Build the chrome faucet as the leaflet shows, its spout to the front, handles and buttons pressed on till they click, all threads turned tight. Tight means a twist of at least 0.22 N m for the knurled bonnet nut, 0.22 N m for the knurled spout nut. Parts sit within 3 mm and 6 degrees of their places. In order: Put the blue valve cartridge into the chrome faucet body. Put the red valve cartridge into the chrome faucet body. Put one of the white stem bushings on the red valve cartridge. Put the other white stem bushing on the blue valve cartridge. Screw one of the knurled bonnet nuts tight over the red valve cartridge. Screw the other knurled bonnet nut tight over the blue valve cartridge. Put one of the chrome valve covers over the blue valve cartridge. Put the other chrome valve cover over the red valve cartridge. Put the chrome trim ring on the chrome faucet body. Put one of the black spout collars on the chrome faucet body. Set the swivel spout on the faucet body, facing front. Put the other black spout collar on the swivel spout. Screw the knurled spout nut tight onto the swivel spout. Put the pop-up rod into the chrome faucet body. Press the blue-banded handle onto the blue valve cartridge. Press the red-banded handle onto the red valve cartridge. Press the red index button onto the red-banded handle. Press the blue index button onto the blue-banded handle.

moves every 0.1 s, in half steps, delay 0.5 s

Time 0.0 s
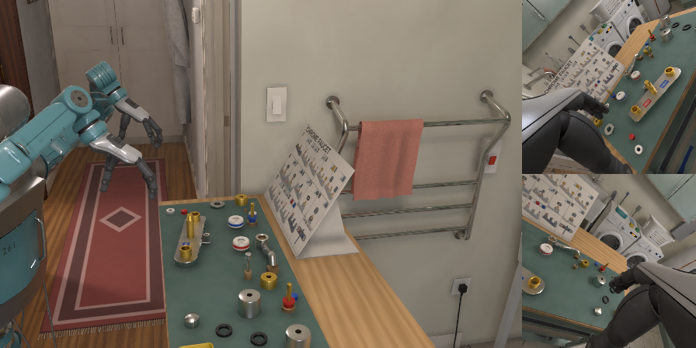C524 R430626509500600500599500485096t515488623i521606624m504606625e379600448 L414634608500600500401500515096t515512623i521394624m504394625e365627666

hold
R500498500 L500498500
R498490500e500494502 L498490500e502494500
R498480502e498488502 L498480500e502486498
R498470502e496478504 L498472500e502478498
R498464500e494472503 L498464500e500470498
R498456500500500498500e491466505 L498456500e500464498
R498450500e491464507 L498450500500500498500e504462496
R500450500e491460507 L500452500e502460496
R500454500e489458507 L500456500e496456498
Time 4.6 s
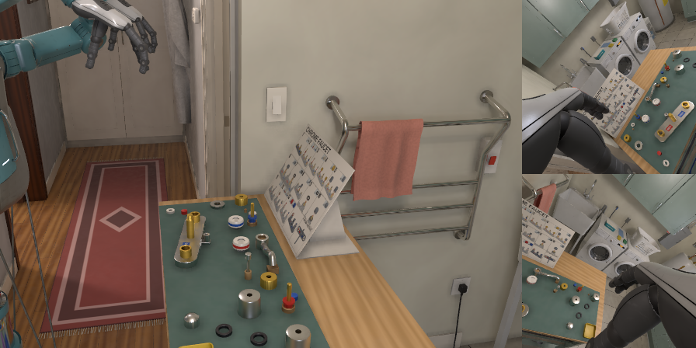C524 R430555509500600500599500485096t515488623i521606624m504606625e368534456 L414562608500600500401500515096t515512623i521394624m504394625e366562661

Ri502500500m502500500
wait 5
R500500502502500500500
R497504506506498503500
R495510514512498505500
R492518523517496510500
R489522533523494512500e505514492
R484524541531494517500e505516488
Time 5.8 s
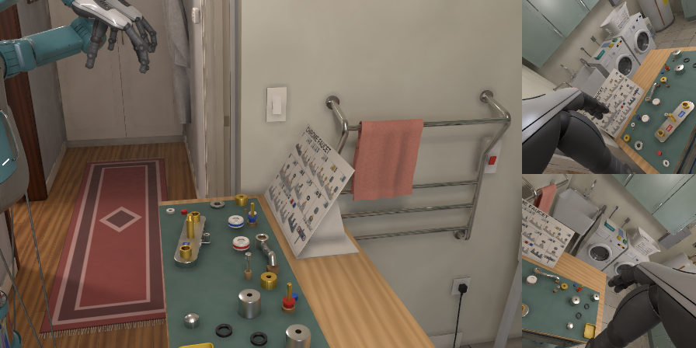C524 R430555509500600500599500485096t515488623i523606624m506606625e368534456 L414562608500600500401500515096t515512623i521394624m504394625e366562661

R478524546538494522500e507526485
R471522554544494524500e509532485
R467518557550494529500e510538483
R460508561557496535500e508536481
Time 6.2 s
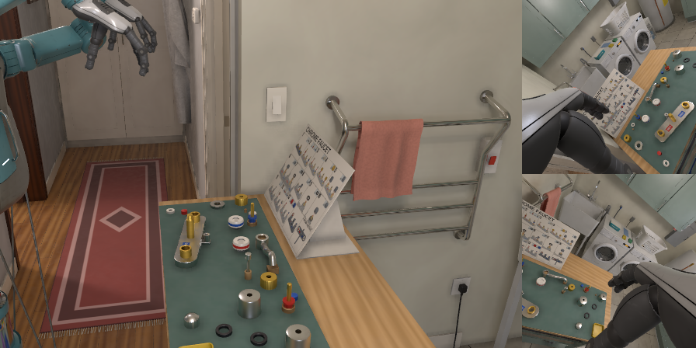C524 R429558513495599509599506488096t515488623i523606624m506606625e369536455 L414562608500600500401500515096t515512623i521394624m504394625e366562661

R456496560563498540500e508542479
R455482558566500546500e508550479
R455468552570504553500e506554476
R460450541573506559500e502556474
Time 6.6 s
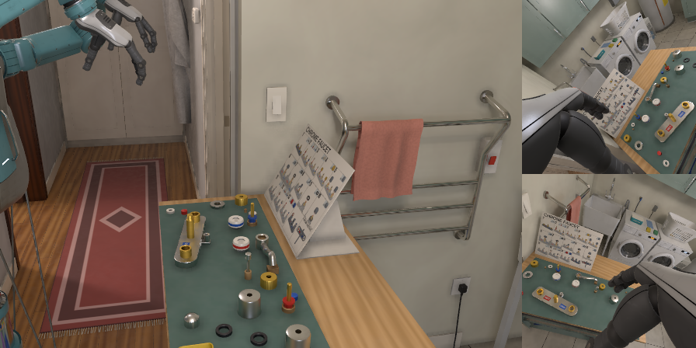C524 R423562524479591536597524496096t515488623i523606624m506606625e370542452 L414562608500600500401500515096t515512623i521394624m504394625e366562661

R470436525576508565500e499560472
R481424508578510573500e499566472
R499414488579512582500e494570473
R517412465578512589500e490566473
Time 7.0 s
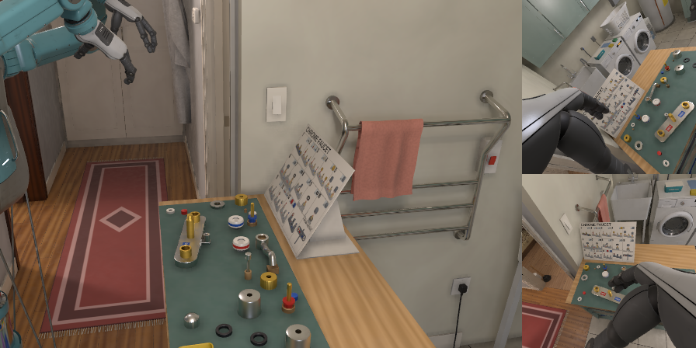C524 R413559538456556570586550514096t515488623i523606624m506606625e372552447 L413562608500600500401500515096t515512623i521394624m504394625e366562661

R538420441578510595500e484570472
R560434419577508599500e480574474
R577454401577508605500e476572474
R593482386574504609500e470572473
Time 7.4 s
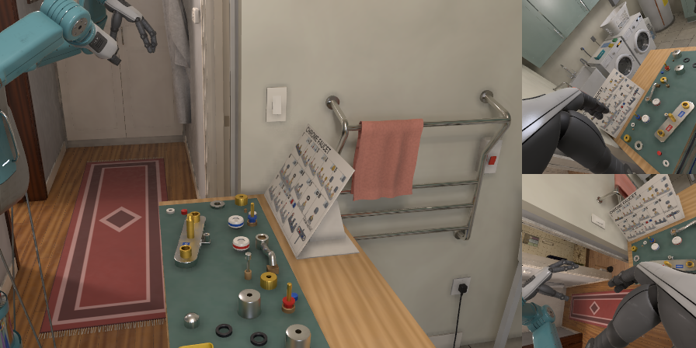C524 R407542543450488586557570543096t515488623i523606624m506606625e371565442 L414562608500600500401500515096t515512623i521394624m504394625e366561661

R600514377574502611500e466568475
R602548373574498613500e460566474
R595582378574494615500e458564476
R585612387572490615500
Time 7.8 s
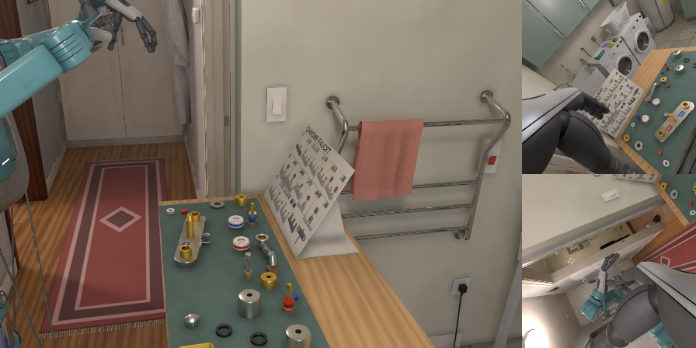C524 R418524529490422562514560579096t515488623i523606624m506606625e367579436 L414562608500600500401500515096t515512623i521394624m504394625e366562661

R565636402572488613500
R544652418570486613500
R520664438568484611500
R494668455566484608500e446538481
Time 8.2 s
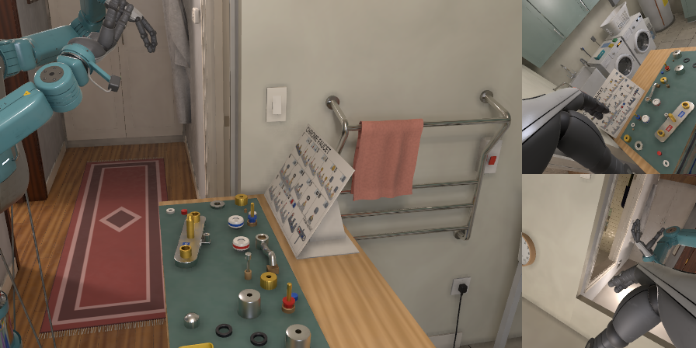C524 R441529502560422517484509598096t515488623i523606624m506606625e360592430 L414562608500600500401500515096t515512623i521394624m504394625e366562661

R474676472558484608500e447540487
R461672484539486600500e456532494
R459656490514488586500e474524500 L500500500
R463636489490488569500e489518505
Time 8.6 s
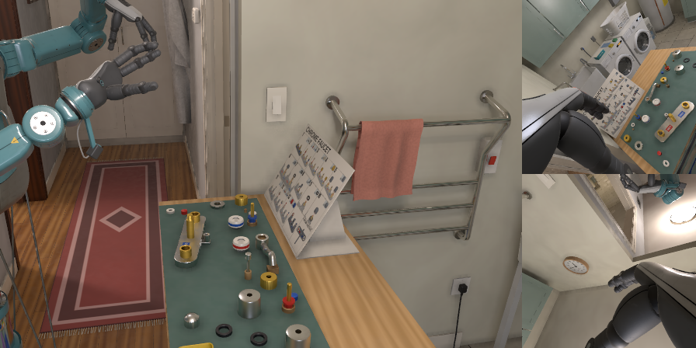C524 R455561481599489500494448585096t515488623i523606624m506606625e349602426 L414562608500600500401500515096t515512623i521394624m504394625e366562661

R465620487475484554500e501514510
R461602484470480545500e507510513
R455592484470478541500e507510513
R451580483472478540500e509508511
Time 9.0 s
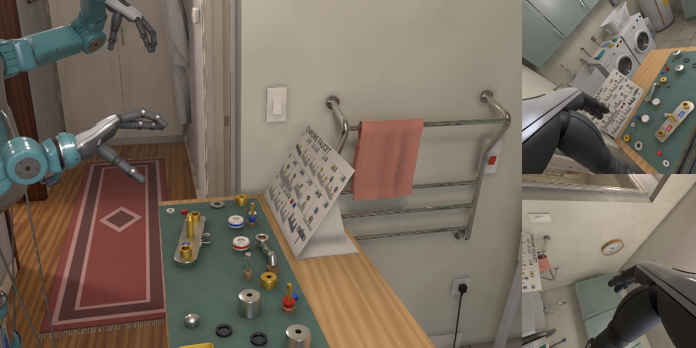C524 R449599477581556517534431564096t515488623i523606624m506606625e340609424 L414562608500600500401500515096t515512623i521394624m504394625e366562661

R447570485477476536500e507508511
R447560485481474534500e507508511
R447552487485474531500e507508511
R449542487487476529500e505506509
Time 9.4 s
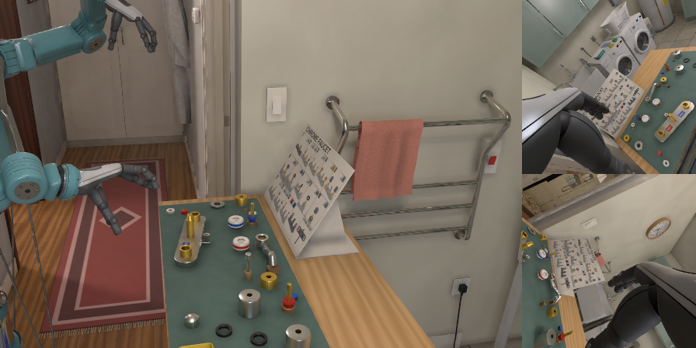C524 R440624474552585513547459578096t515488623i523606624m506606625e340612426 L414562608500600500401500515096t515512623i521394624m504394625e366562661

R451534487490478525500e505504509
R455526490492480523500e505504509
R461520492494482520500e503506506
R467516493495484516500e504504504
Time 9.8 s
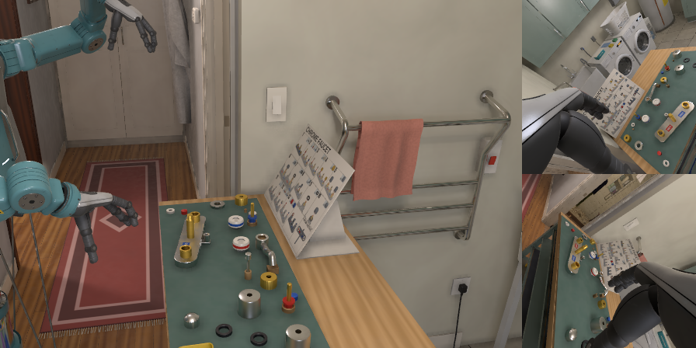C524 R428639470527596506539483590096t515488623i523606624m506606625e341614428 L414562608500600500401500515096t515512623i521394624m504394625e366562661

R473512491497486514500e504502504
R480508494497490510500e504502504
R486504497497494506500e502502504
R492504499500496504500
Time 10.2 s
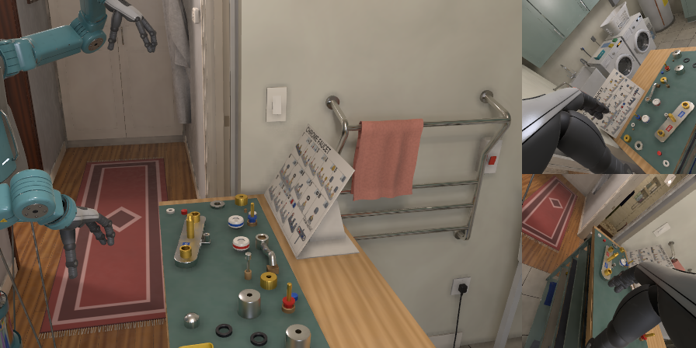C524 R417646468509600502526495596096t515488623i523606624m506606625e342615430 L414562608500600500401500515096t515512623i521394624m504394625e366562661

hold
hold
hold
L502528500500498500500
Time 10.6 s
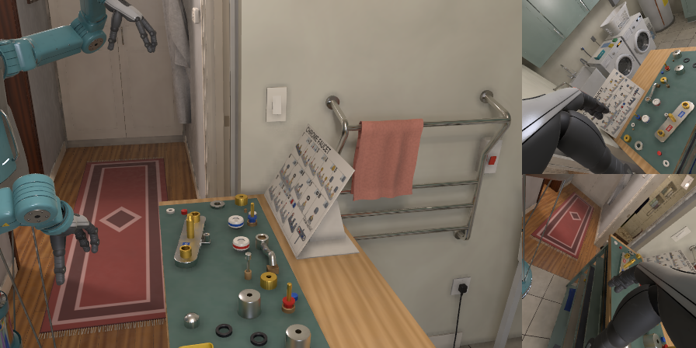C524 R411648466501600500518500598096t515488623i523606624m506606625e342616431 L414562608500600500401500515096t515512623i521394624m504394625e366562661

L504558502500496500500
L504588504500496500500
L504604504500494500500
L504612504500494500500
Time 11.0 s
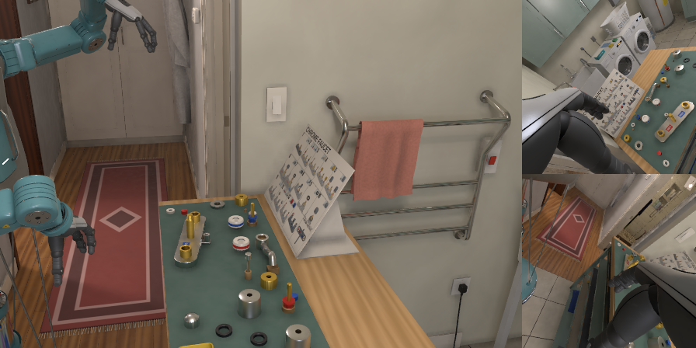C524 R411649466500600500517500599096t515488623i523606624m506606625e342616431 L414562608500600500401500515096t515512623i521394624m504394625e366562661

L506612505500492500500
L506614505500492500500
L506614505500494500500
L504612504500494500500
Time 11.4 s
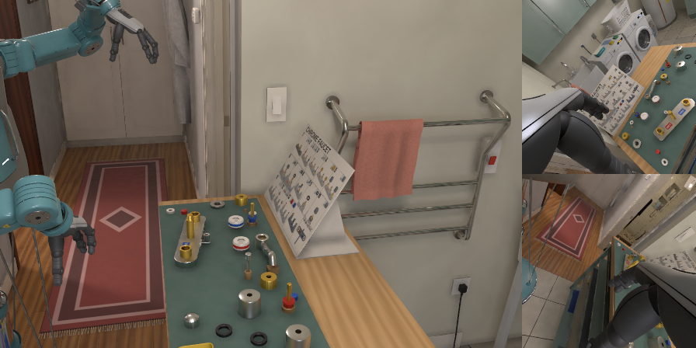C524 R411648466500600500517500599096t515488623i523606624m506606625e342616431 L414576608500600500401500512096t515512623i521394624m504394625e359567666

L500612504500492500500
L498612502500492500500
L496612502500494498500
L492614501500494498500
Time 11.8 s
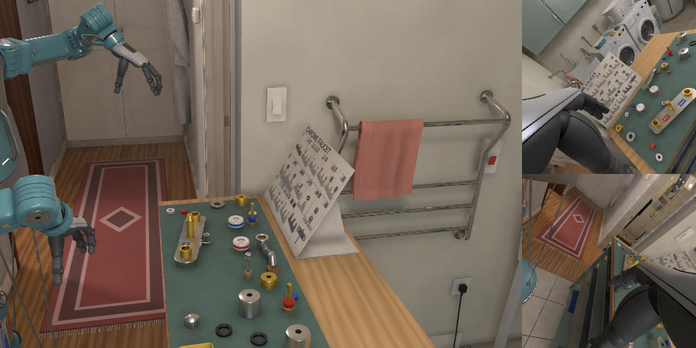C524 R411648466500600500517500599096t515488623i523606624m506606625e342616431 L415599609500600500400500507096t515512623i521394624m504394625e351571670

L488612501498494500500
L488612501500494500500
L488608501500494500500
L488590501500494500500e513528491
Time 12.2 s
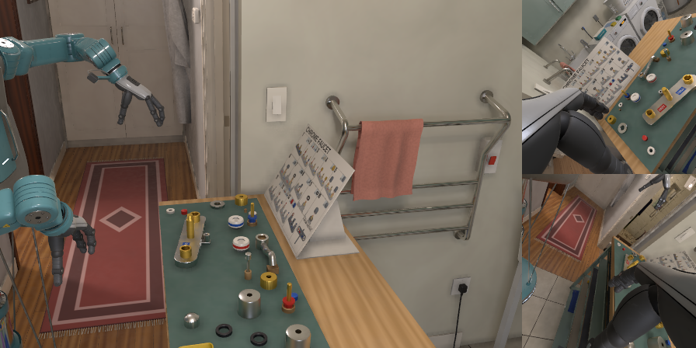C524 R411648466500600500517500599096t515488623i523606624m506606625e342616431 L415623610499600501400499502096t515512623i521394624m504394625e349575671

L490566499
L496534500500498498500
hold
hold
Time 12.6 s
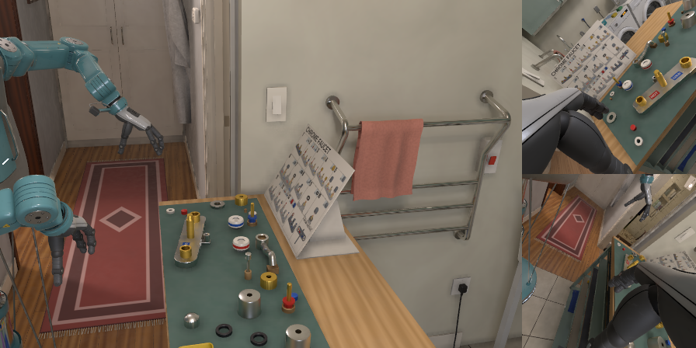C524 R411648466500600500517500599096t515488623i523606624m506606625e342616431 L413647610500600500400500498096t515512623i521394624m504394625e350582669

hold
hold
hold
L502498500
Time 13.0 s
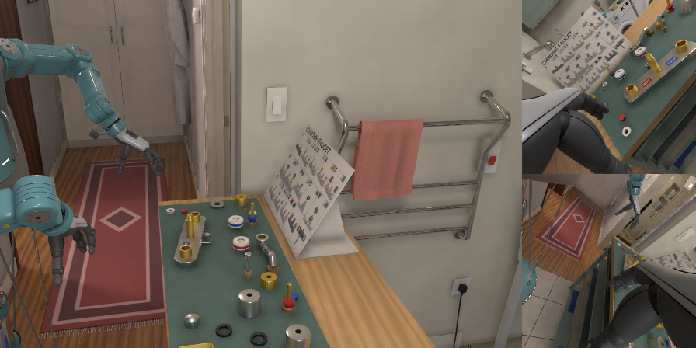C524 R411648466500600500517500599096t515488623i523606624m506606625e342616431 L411659610500600500400500495096t515512623i521394624m504394625e351585668

hold
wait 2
B501500503
B506501511
B512503523
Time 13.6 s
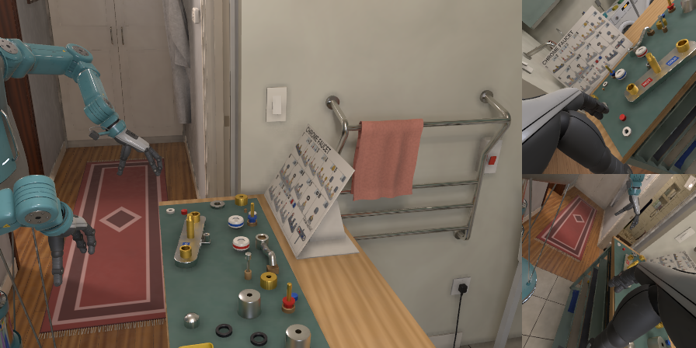C524 R411648466500600500517500599096t515488623i523606624m506606625e342616431 L412658610500600500400500495096t515512623i521394624m504394625e351585668

R504500500 B518505535
B523507545
B528509555
B532510563
B535511569
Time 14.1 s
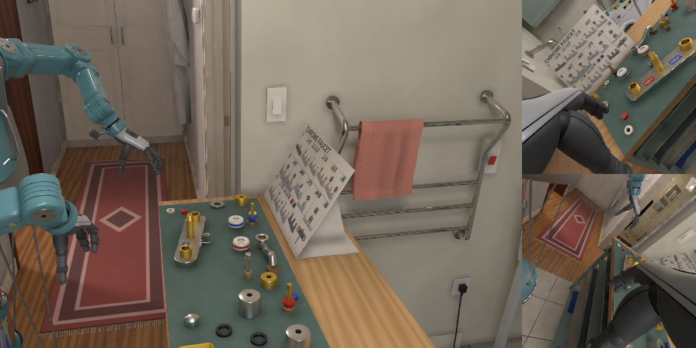C524 R415648470500600500513500599096t515488623i523606624m506606625e349616432 L411658613500600500400500491096t515512623i521394624m504394625e349585670

B537511573
B538512576
B539512577
B538512575
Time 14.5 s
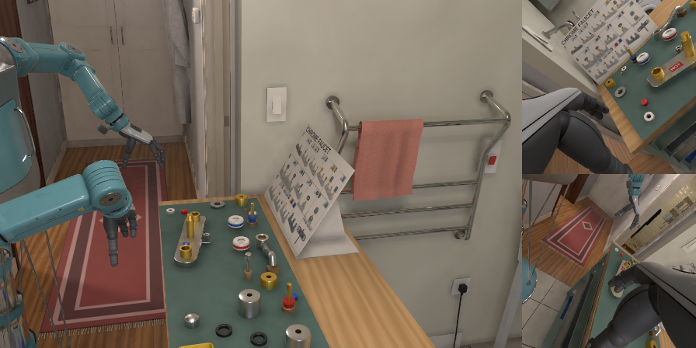C524 R438648490500600500497500600096t515488623i523606624m506606625e378616443 L410658632500600500403500475096t515512623i521394624m504394625e340585677

B536512572
B533511567
B530509559
B525507550
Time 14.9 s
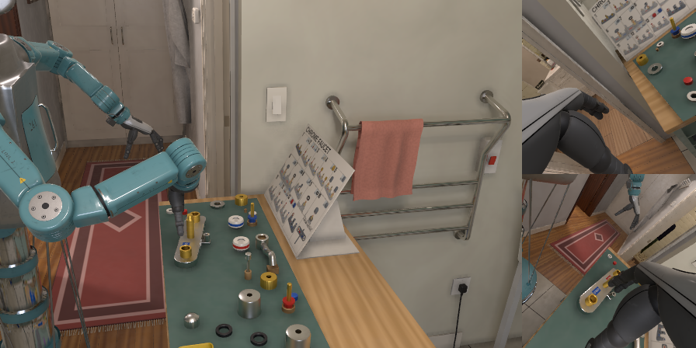C524 R463648525500600500474500597096t515488623i523606624m506606625e416616465 L404658656500600500411500454096t515512623i521394624m504394625e325585685

B520506541
B515504530
B510502518
B504501507
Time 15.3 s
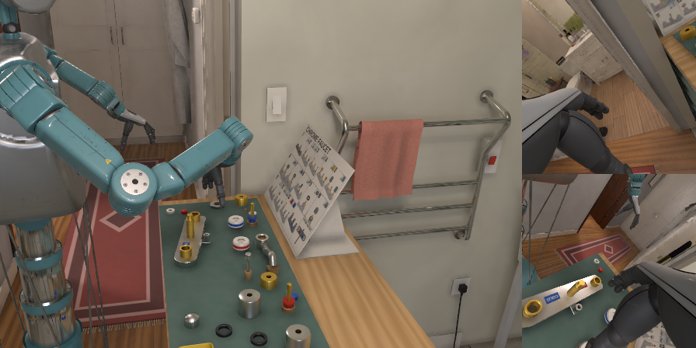C524 R478648561500600500455500589096t515488623i523606624m506606625e444616492 L394658677500600500423500437096t515512623i521394624m504394625e311585688

hold
hold
hold
hold
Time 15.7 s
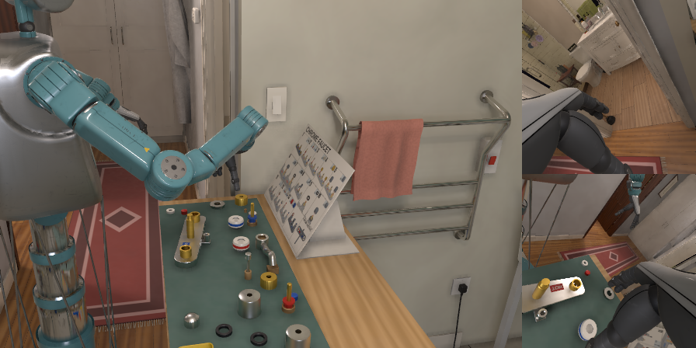C524 R483648578500600500447500585096t515488623i523606624m506606625e456616506 L388658686500600500429500430096t515512623i521394624m504394625e304585689

hold
hold
hold
E491501
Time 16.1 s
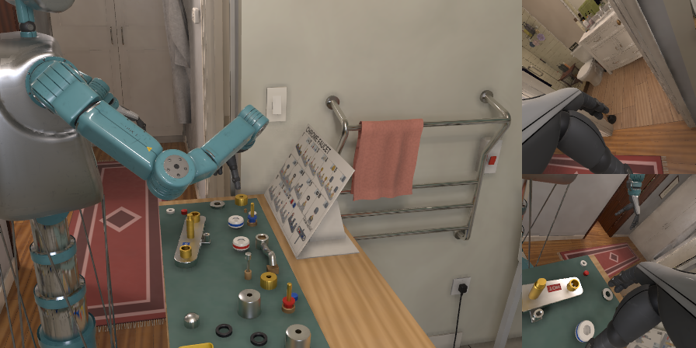C524 R483648578500600500447500584096t515488623i523606624m506606625e456616506 L387658686500600500429500429096t515512623i521394624m504394625e303585689

E469503
E437505
E404508
E378511
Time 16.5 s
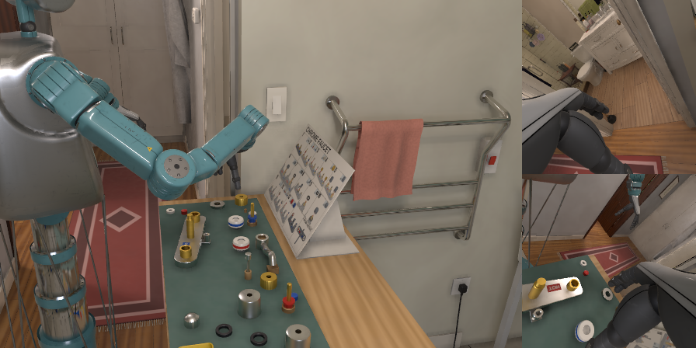C524 R483648578500600500447500584096t515488623i523606624m506606625e456616506 L387658686500600500429500429096t515512623i521394624m504394625e303585689

E362512
E360512
E370511
E393510
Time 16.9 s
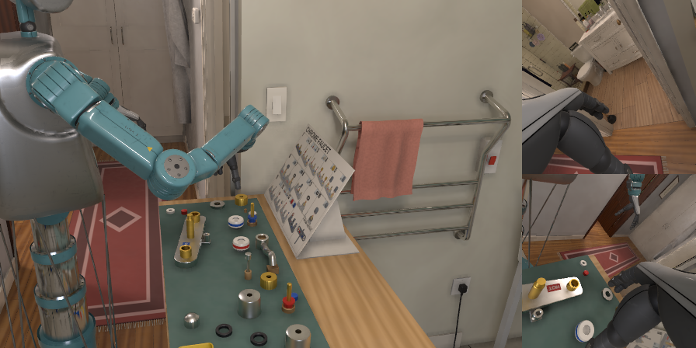C524 R483648578500600500446500584096t515488623i523606624m506606625e456616506 L387658686500600500429500429096t515512623i521394624m504394625e303585689

E425507
hold
hold
hold
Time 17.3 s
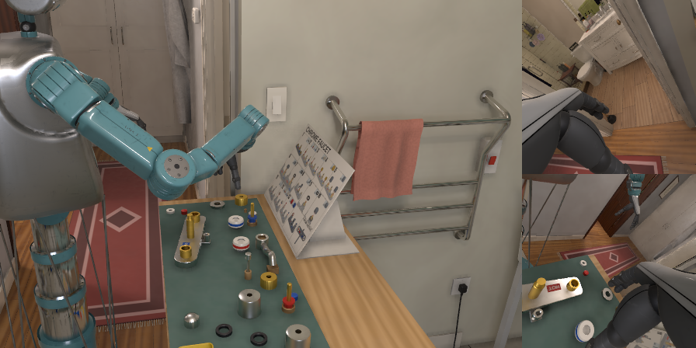C524 R483648578500600500446500584096t515488623i523606624m506606625e456616506 L387658686500600500429500429096t515512623i521394624m504394625e303585689

hold
hold
hold
hold
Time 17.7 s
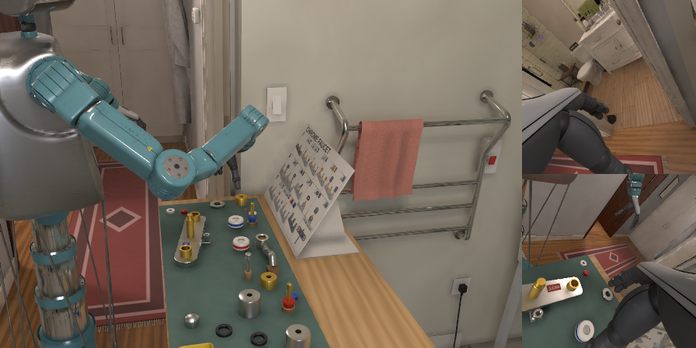C524 R483648578500600500446500584096t515488623i523606624m506606625e456616506 L387658686500600500429500429096t515512623i521394624m504394625e303585689

R505504505500504500500t500504501i500492501m500495500
R509510510500510500500t500510501i500486501m500489500
R512514515502512499500t500511501i501486501m500488500
R515516517502514501500t500513500i501489500m500488500
R517518518502516501500t500512500i500489500m500488500
R518520522502518499500t500512500i500489500m500488500
R519522524502520499500t500513500i500489500m500488500
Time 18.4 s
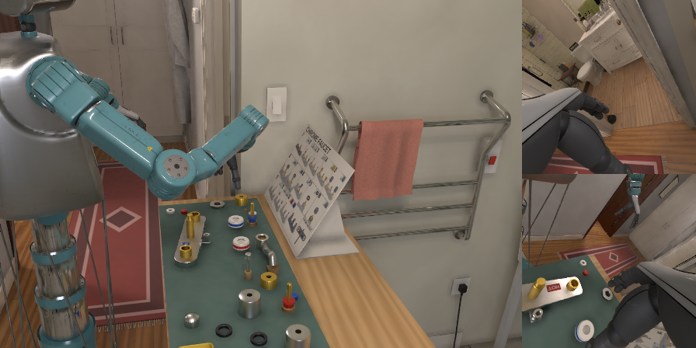C524 R484649579500600500448500586096t515490624i523600625m506603625e456616507 L387658686500600500429500429096t515512623i521394624m504394625e303585689

R521524524502520499500t500511500i500488500m500488500
R521524524502520499500t500510500i500488500m500488500
R521524524502520499500t500509500i500494500m500489500
R521524524502520499500t500509500i500495500m500495500
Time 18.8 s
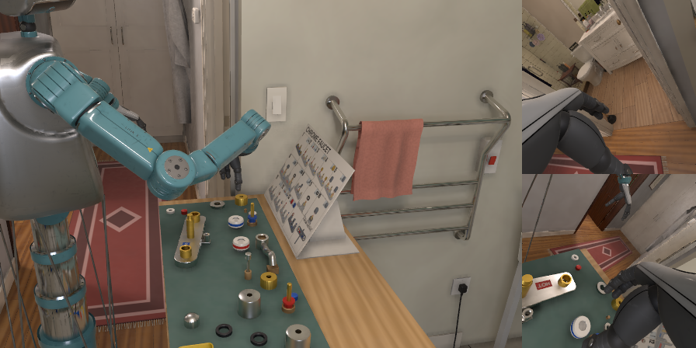C524 R487652583499600502458498591065t515506624i524584626m506588625e455617509 L387658686500600500429500429096t515512623i521394624m504394625e303585689

R521526524502520501500t500503500m500496500
R521526524502520499500t500504500
R519526524502520499500t500504499i500497499m500496499
R518526522502520499500t500502500i500500499m500499500
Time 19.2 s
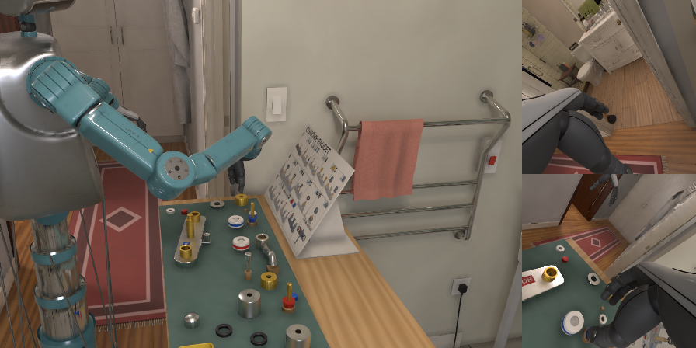C524 R491657588499600503471497596037t515519624i524570626m506573625e454619513 L387658686500600500429500429096t515512623i521394624m504394625e303585689

R518526522502520499500i500501500
R518524520502518499500
R515520517502514499500
R512516513502512499500
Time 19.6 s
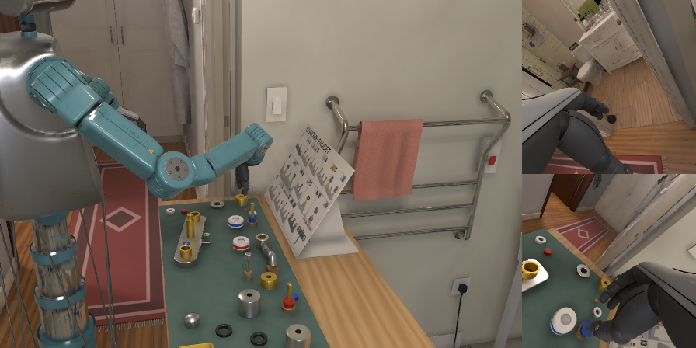C524 R495663593499600504485496599026t515525625i524566626m506567625e453621517 L387658686500600500429500429096t515512623i521394624m504394625e303585689

R509514512500510500500
hold
hold
hold
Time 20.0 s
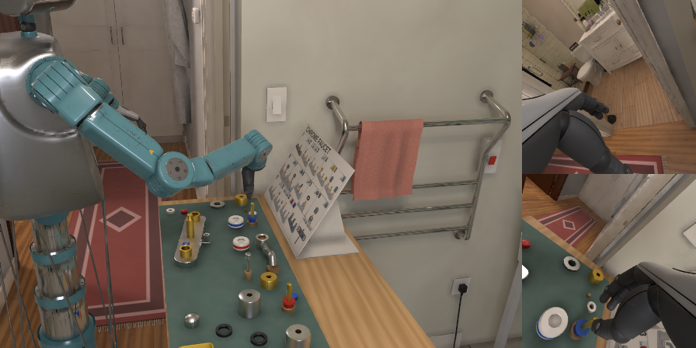C524 R499668597500600506499494600025t515527624i524567625m506566625e452622521 L387658686500600500429500429096t515512623i521394624m504394625e303585689

R501524498
R503548495
R501560496
R501558498
